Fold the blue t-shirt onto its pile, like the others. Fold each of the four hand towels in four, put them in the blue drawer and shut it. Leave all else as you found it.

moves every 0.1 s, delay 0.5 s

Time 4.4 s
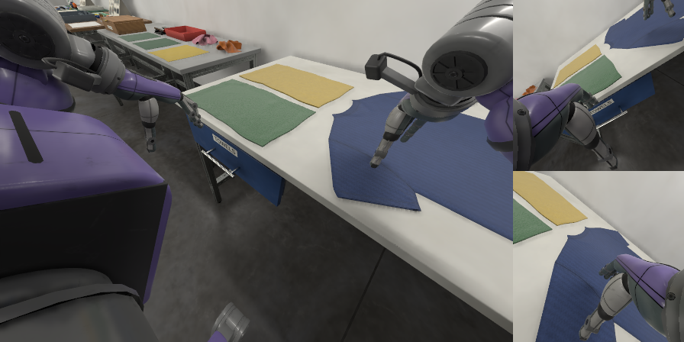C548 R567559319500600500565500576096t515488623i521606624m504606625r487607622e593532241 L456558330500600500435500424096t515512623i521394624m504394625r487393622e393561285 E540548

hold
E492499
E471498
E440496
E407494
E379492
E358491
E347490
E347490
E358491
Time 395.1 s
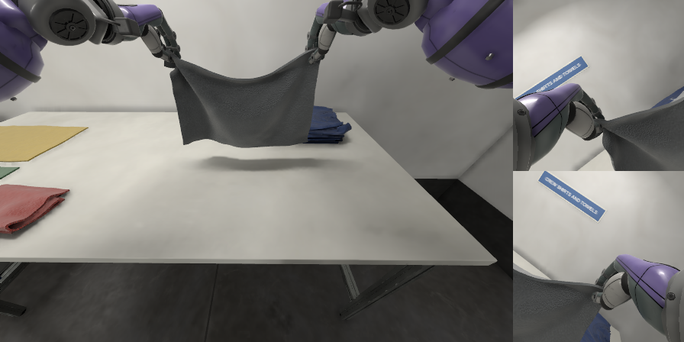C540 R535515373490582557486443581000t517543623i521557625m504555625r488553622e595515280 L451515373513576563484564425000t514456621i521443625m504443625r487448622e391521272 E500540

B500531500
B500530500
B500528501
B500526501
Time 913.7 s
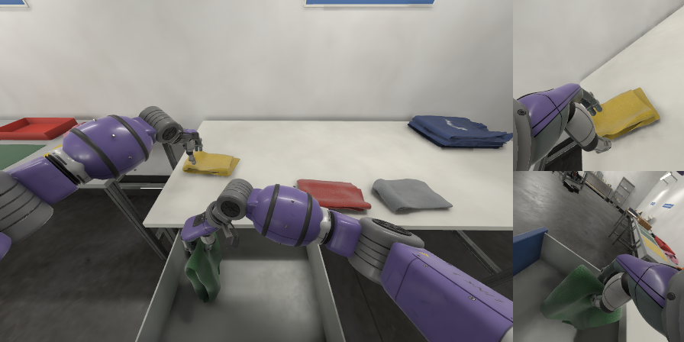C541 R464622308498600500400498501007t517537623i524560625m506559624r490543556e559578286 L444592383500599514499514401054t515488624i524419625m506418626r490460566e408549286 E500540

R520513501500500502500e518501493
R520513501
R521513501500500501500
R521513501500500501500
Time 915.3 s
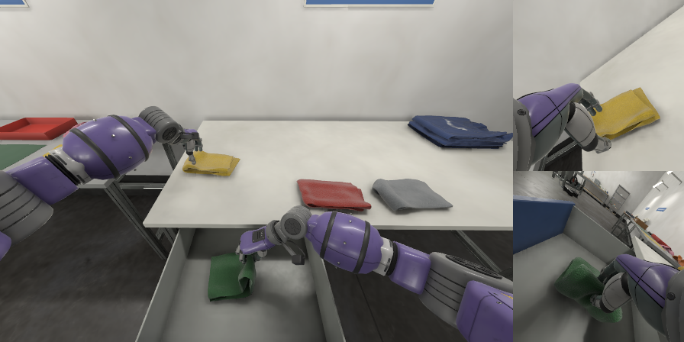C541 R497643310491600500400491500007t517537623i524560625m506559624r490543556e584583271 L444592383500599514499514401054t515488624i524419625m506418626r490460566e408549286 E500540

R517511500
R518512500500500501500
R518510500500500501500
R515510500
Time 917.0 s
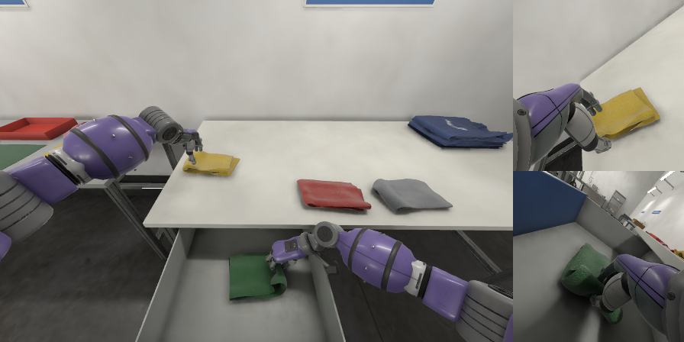C540 R520657310486599500401486501007t517537623i524560625m506559624r490543556e593585261 L444592383500599514499514401054t515488624i524419625m506418626r490460566e408549286 E500540

R504499500500500498500t498493501i500505500m500506501r500498506
R504499500t498495501i500502500m500503501r500497507 L500501500
R503499500500500498500t498489500i500507499m500508500r500499506
R503499500t499495500i500503499m500503500
R503498500500500498500t499492500i500508499m500509500
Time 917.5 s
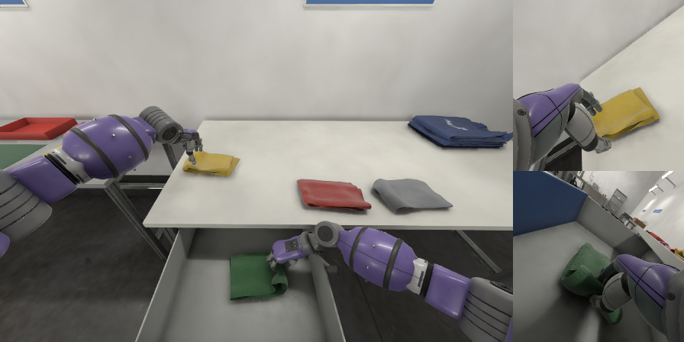C541 R521657310488599500401488501009t517536624i524560626m506560625r490542558e594583261 L444592383500599514499514401054t515488624i524419625m506418626r490460566e408549286 E500540

R503498500t500499500i500502500m500502500
R503499500500500499500t500494500i500506501m500506500
R503499500500500498500t501498500i500502501m500502500
R504497500500500497500t501492500i500507500m500507500
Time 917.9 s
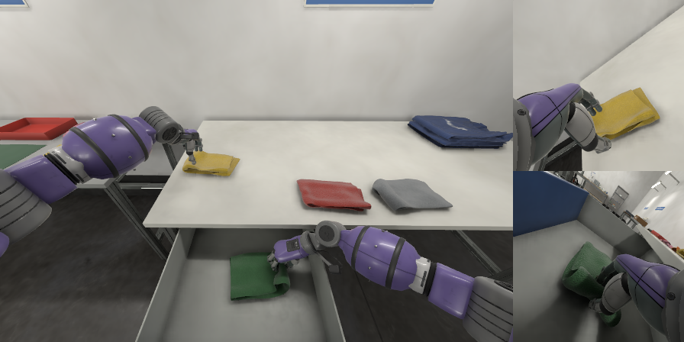C541 R522656309490600500400490501023t515528624i524566625m506566625r490540565e595583261 L444593383500599514499514401054t515488624i524419625m506418626r490460566e408549286 E500540

R505495500500500497500t500498500i500501500m500501500
R506494500500500497500t500494500i500506500m500506500
R505494500500500497500t500499500i500501500m500501500
R505495500500500497500t500494500i500506500m500506500
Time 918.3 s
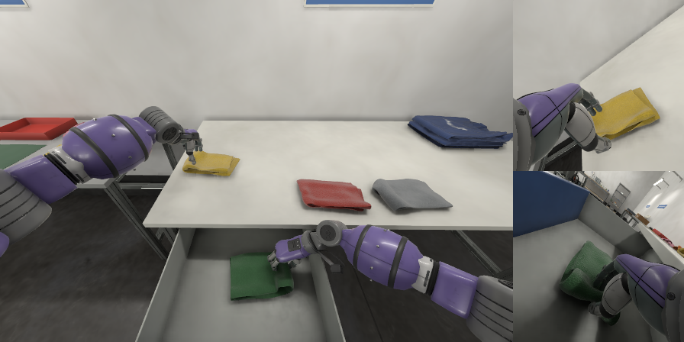C541 R524656309493600500400493501036t515522624i524572626m506572625r490540566e596582262 L444593383500599514499514401054t515488624i524419625m506418626r490460566e408549286 E500540

R505493500500500497500
R504487499
R502479497
R501476497
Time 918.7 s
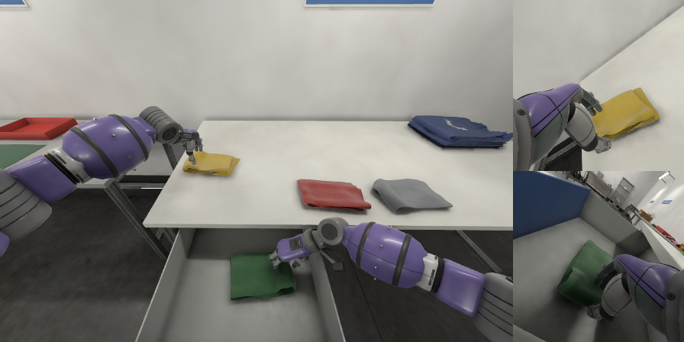C541 R526654309497600500400497501045t515517624i524577626m506577625r490540566e598580262 L444593383500599514499514401054t515488624i524419625m506418626r490460566e408549286 E500540

R501475497
R500476497
R501475498t500499500i500501500m500501500
R502471499
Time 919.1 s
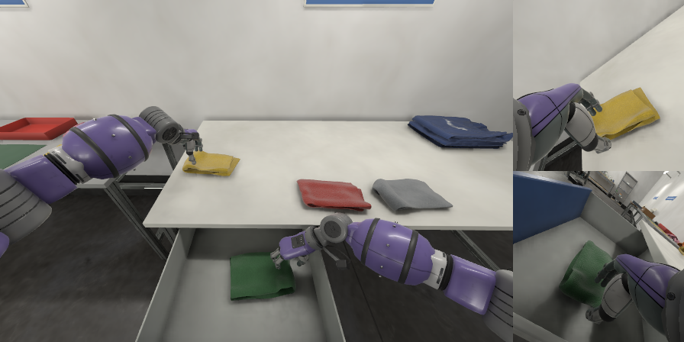C541 R528648309500600500400500501053t515513624i524581626m506581625r490540566e601577262 L444593383500599514499514401054t515488624i524419625m506418626r490460566e408549286 E500540

R503468500m500501500
R503466501e508483503
R504467500t500499500i500501500m500501500
R504467500
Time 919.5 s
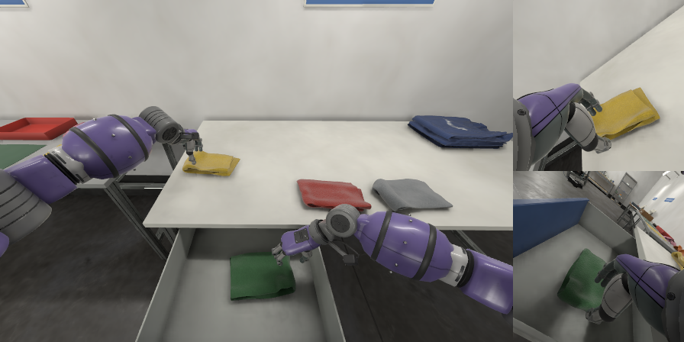C541 R528639308500600500400500501053t515513624i524581626m506581625r490540566e603573261 L444593383500599514499514401054t515488624i524419625m506418626r490460566e408549286 E500540

R504467501t500499500i500501500m500501500
R504467501t500499500i500501500
R504468503
R506476512
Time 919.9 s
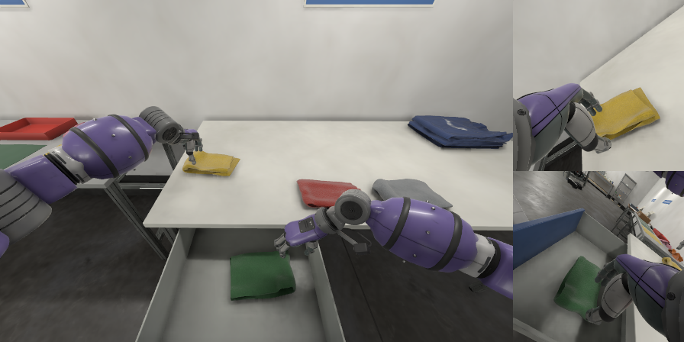C541 R529625308500600500400500501055t515512624i524582626m506582625r490540566e607568262 L444593383500599514499514401054t515488624i524419625m506418626r490460566e408549286 E500540

R510486522499500499500
R511491527499499498500
R511491528500499498500
R511491528500500498500
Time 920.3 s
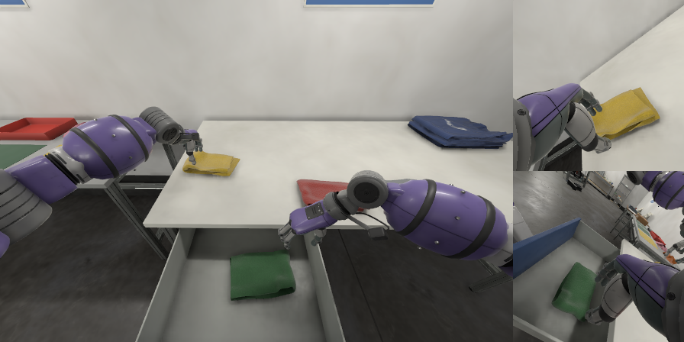C541 R531611308500600500400500501057t515511625i524583626m506583625r490540566e610562262 L444593383500599514499514401054t515488624i524419625m506418626r490460566e408549286 E500540

R512490528500501497500
R512491527e491492515
R511491527501500498500
R511491528500500498500
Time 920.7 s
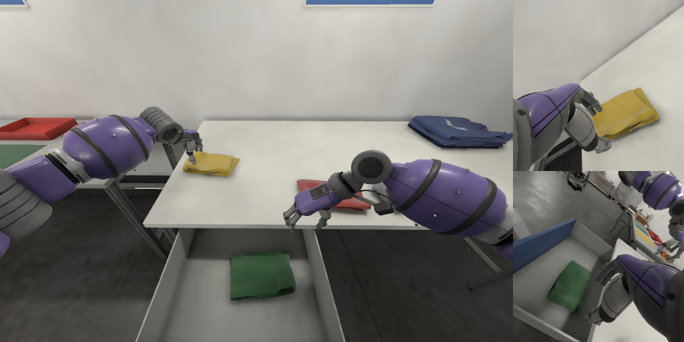C541 R536604319502600500400502500057t515511625i524583626m506583625r490540566e608559267 L444593383500599514499514401054t515488624i524419625m506418626r490460566e408549286 E500540

R511491526500500498500
R507494516
hold
hold
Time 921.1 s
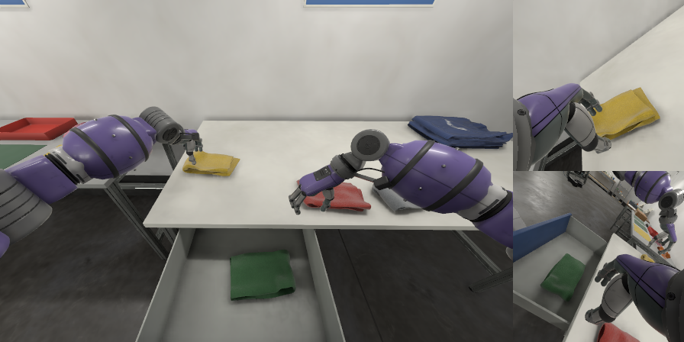C541 R541600330505600500400505501057t515511625i524583626m506583625r490540566e604556273 L444593383500599514499514401054t515488624i524419625m506418626r490460566e408549286 E500540

hold
R501504508500500498500
R502507516500500497500
R501508520500500497500
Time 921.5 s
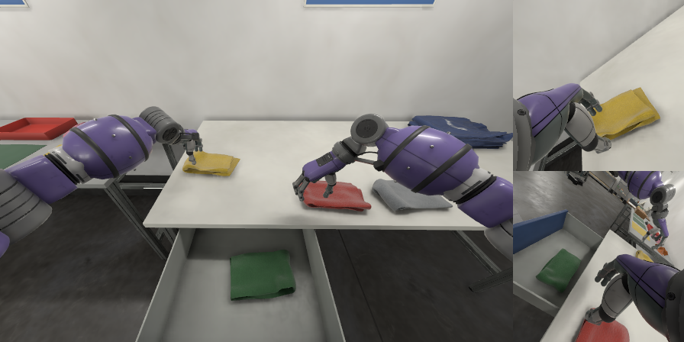C541 R544598337506600499400506501057t515511625i524583626m506583625r490540566e600555278 L444593383500599514499514401054t515488624i524419625m506418626r490460566e408549286 E500540

R502509520500500497500
R502508519501500497500
R502508519501500496500
R502508519500500496500
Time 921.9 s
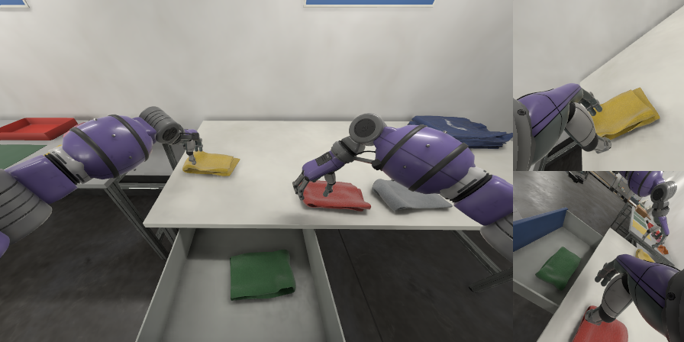C540 R544599340508600499400508501057t515511625i524583626m506583625r490540566e599555278 L444593383500599514499514401054t515488624i524419625m506418626r490460566e408549286 E500540

R502508519500500497500
R502508520501500497500
R502508518501500497500
R501508511
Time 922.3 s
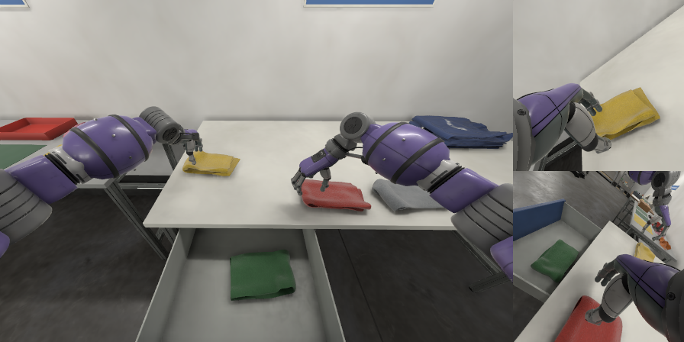C540 R546603349513599500401513501057t515511625i524583626m506583625r490540566e590555285 L444593383500599514499514401054t515488624i524419625m506418626r490460566e408549286 E500540

R501510504
R500511500500500499500
R500510500
R500510500
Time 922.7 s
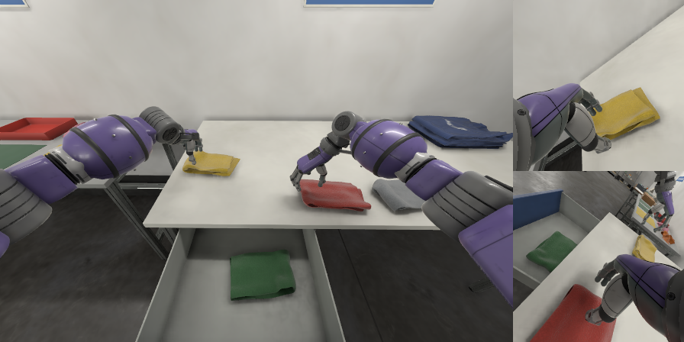C541 R547606357517599499401517500057t515511625i524583626m506583625r490540566e581553291 L444593383500599514499514401054t515488624i524419625m506418626r490460566e408549286 E500540

R500510500
R500510500
R500510500
R500510500
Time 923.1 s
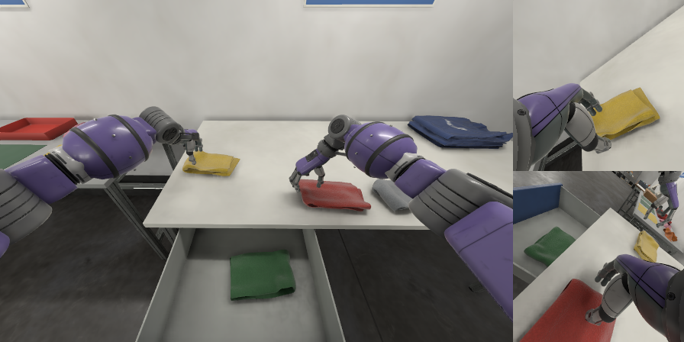C540 R547610358518598499402518500057t515511625i524583626m506583625r490540566e579554292 L444593383500599514499514401054t515488624i524419625m506418626r490460566e408549286 E500540

R500509500
R500506500
R500502500
hold
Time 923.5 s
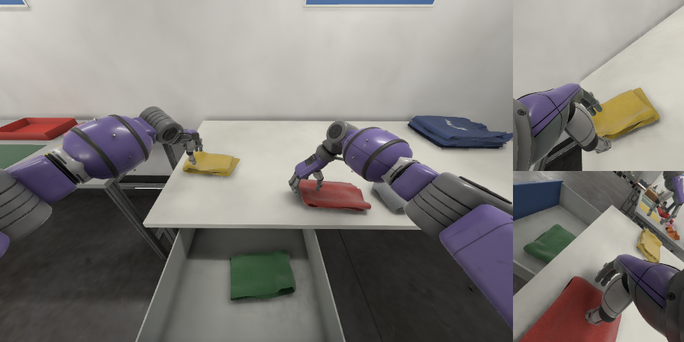C541 R547615358518598499402518500057t515511625i524583626m506583625r490540566e578556292 L444593383500599514499514401054t515488624i524419625m506418626r490460566e408549286 E500540

hold
hold
R501502500500500503500
R503503500500500505500t500502500i500498500m500498500
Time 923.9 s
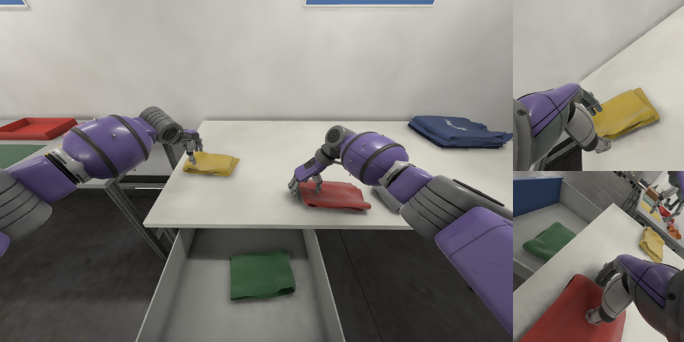C541 R547617358518598499402518500058t515510624i524583626m506583625r490540566e577557291 L444593383500599514499514401054t515488624i524419625m506418626r490460566e408549286 E500540

R503503500t500504500r500500499
R503502500t500502500r500501500
R503501500t500503500i500499500m500498500
R503501500500500499500t501509499i499495499m500495499r500500498
R503501500t500504500i500495500m500495500r500499500
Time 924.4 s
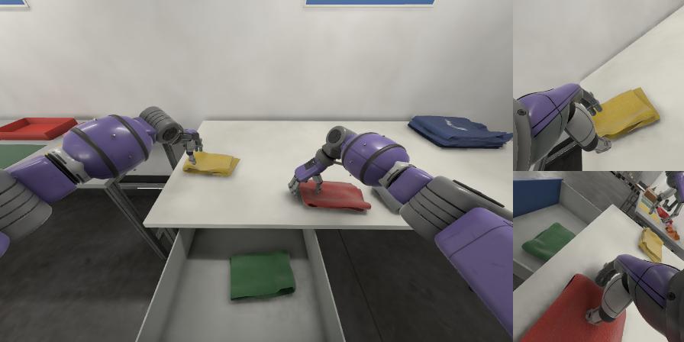C541 R547618358515599499401515500057t515511624i524583626m506583625r490540566e577558291 L444593383500599514499514401054t515488624i524419625m506418626r490460566e408549286 E500540

R503501500500500499500t500503500i500498500m500498500
R502501500500500498500t501511499i500495500m500495500r500500499
R502501500t501520496i499490499m500490498r500500497
R503500500500500499500t502522495i499488498m500489497
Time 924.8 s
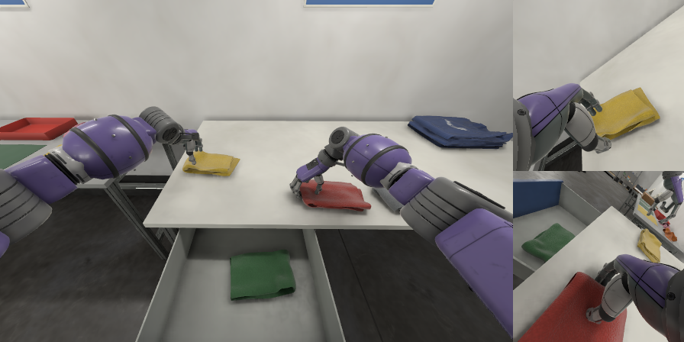C540 R548618358514599499401514500051t515514624i524581626m506580625r490541566e578558291 L444593383500599514499514401054t515488624i524419625m506418626r490460566e408549286 E500540

R503500500500500498500t501520495i499489498m500490497r500500497
R502501500500500498500t501515496i500491498m500491498r500500497e502496501
R501501500500500498500i500493499
R502500500500500498500t501510497i500494499m500494499r500500497
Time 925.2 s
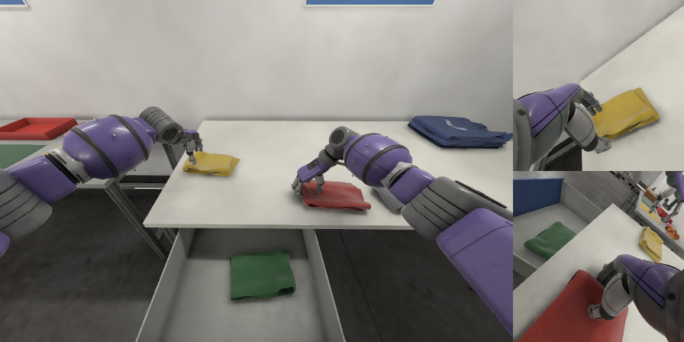C540 R549618358517599500401517500039t515521624i524575625m506575625r490540565e578558291 L444593383500599514499514401054t515488624i524419625m506418626r490460566e408549286 E500540

R503501500500500498500t501510497i499493499m499494499
R503501500t501511496m499494499r500501497
R503501500500500499500t501512496i499492498m499493499
R503500500500500499500t501513496i499492498
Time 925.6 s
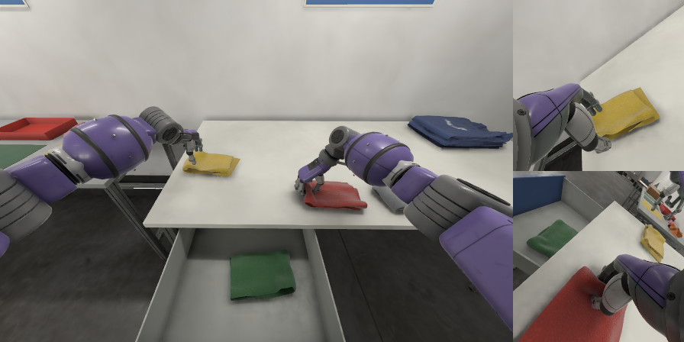C540 R551618358520598499402520501012t516537621i523564624m506564622r490540561e578557291 L444593383500599514499514401054t515488624i524419625m506418626r490460566e408549286 E500540

R503500500500500499500m500493498r500501499
R503501500500500500500t501514495i499491498m500493498
R502500500500500502500t501515495r500501499
R501500500500500504500m500493498r499501499
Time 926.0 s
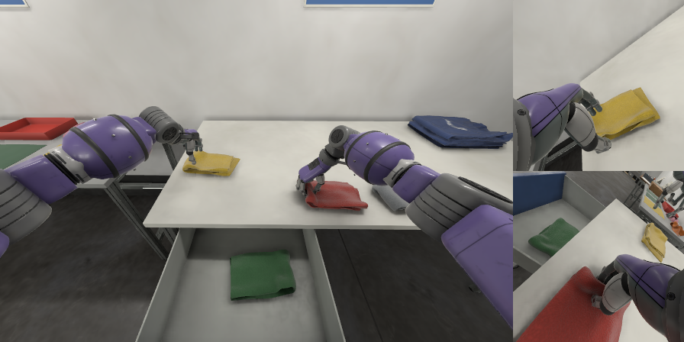C540 R552618358522597500403522500009t516538621i523563624m506561623r490541557e579556291 L444593383500599514499514401054t515488624i524419625m506418626r490460566e408549286 E500540

R501500500500500504500t501516494i499491497m500492497r499501499
R501501500500500504500i499490497
R501501500500500504500r500501500
hold
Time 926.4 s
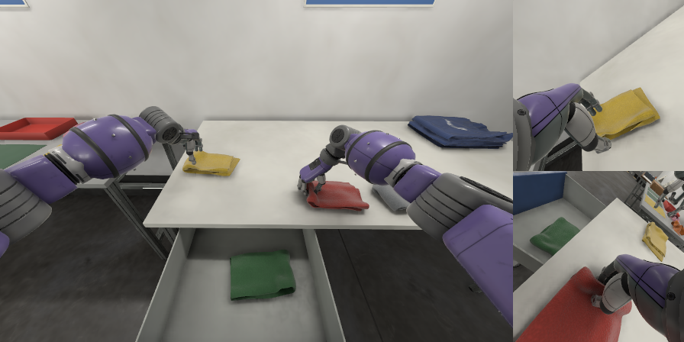C540 R553617358522598500402522500008t516538622i523562624m506560623r490542556e579556291 L444593383500599514499514401054t515488624i524419625m506418626r490460566e408549286 E500540

hold
Rt501517493
Rm500492497
hold
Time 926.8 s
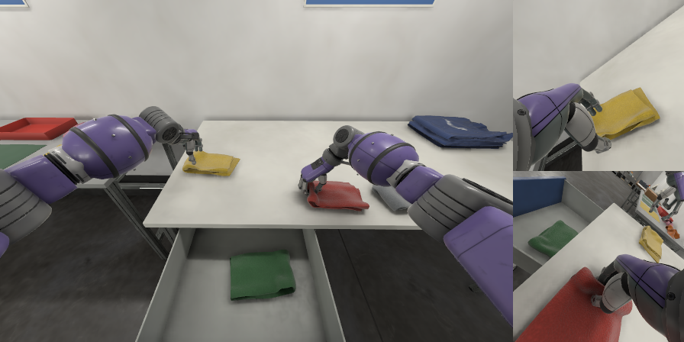C540 R553617358516599500401516500007t516538623i523561624m506560623r489543556e580557291 L444593383500599514499514401054t515488624i524419625m506418626r490460566e408549286 E500540

hold
R502492499
R504484498500500501500
R505480498m499492497
R505480498i499490497
R504479498m499492497
R504479499
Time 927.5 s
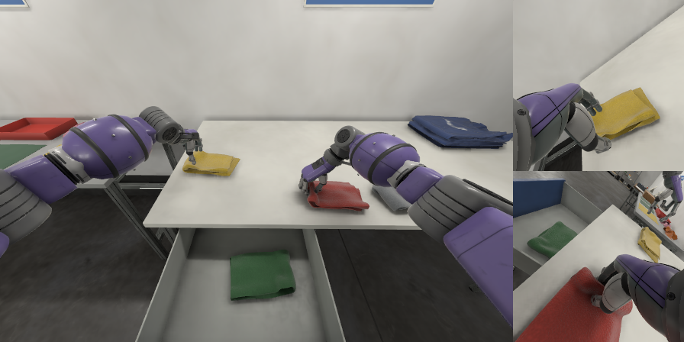C540 R553617358516599500401516500007t517538623i523561625m507559624r490543556e580557291 L444593383500599514499514401054t515488624i524419625m506418626r490460566e408549286 E500540

R504479499500500501500t501518493
R504479497
R507476495499500501500
R509473493499500502500m500492497
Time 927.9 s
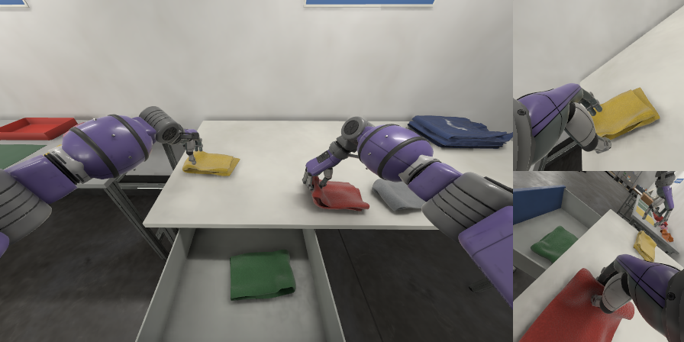C541 R555608357515599500401515501007t517538623i523560625m506559624r490543556e585553289 L444593383500599514499514401054t515488624i524419625m506418626r490460566e408549286 E500540

R510471492500500503500
R511470492500500503500e515487493
R510470492i499490497
R509472491500500502500m499491497
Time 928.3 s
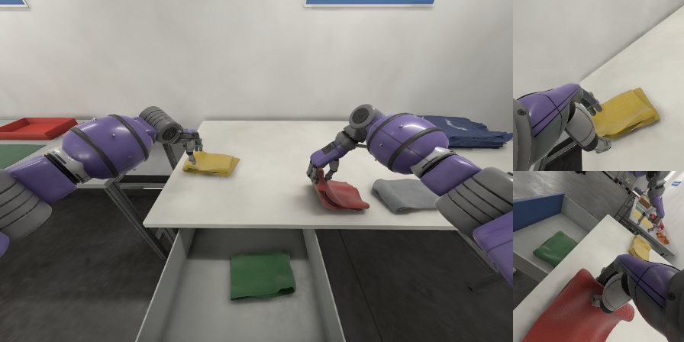C541 R557598356514599500401514500007t517537623i523560625m506559624r489543556e588550288 L444593383500599514499514401054t515488624i524419625m506418626r490460566e408549286 E500540

R503476488500500502500
R498481486499500502500t501519493
R495482485499500502500m499491496
R494482484500500502500
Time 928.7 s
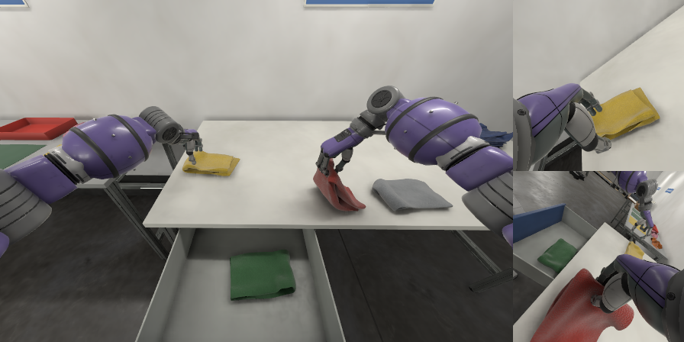C541 R561586352510599500401510501007t517538623i523560625m507559624r490543556e594545286 L444592383500599514499514401054t515488624i524419625m506418626r490460566e408549286 E500540

R494483484500500502500t501520492i499489496
R494483484499500502500
R495483484499500502500
R495484486500500502500
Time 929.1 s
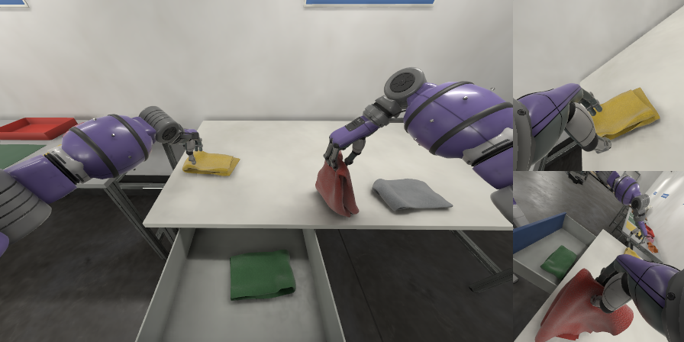C541 R561576347507600500400507501006t517537623i523559625m506558624r489543556e599543282 L444592383500599514499514401054t515488624i524419625m506418626r490460566e408549286 E500540

R497490491
R499496497
hold
hold
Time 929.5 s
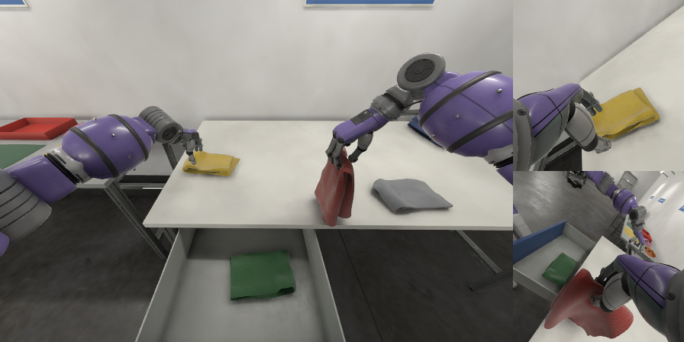C541 R559570341505600500400505501006t517537623i524559625m506558624r489543556e602543279 L444592383500599514499514401054t515488624i524419625m506418626r490460566e408549286 E500540

hold
hold
hold
hold
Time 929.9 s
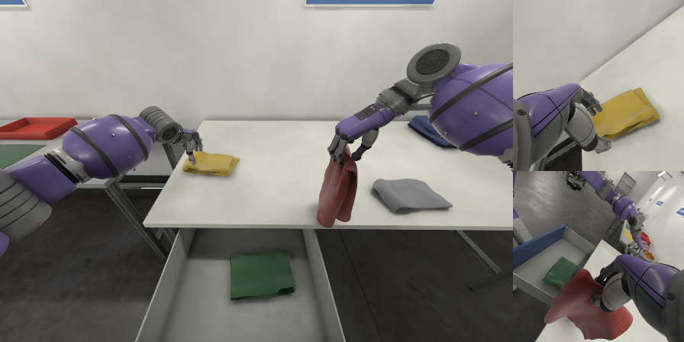C541 R558566337504600500400504501006t517537623i524559625m506558624r490543556e604542277 L444592383500599514499514401054t515488624i524419625m506418626r490460566e408549286 E500540

hold
hold
hold
hold
